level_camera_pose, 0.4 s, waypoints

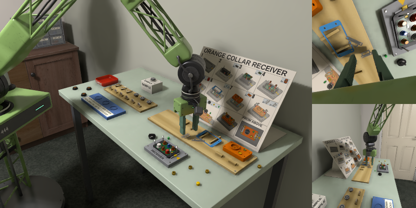R 115 554 850, 0 100 0, -88 0 -47, 44. Camera 1410, -1 46 89, 100 1 0
R529639462500600500412500453044

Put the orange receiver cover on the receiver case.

R536638458500600500401500511058
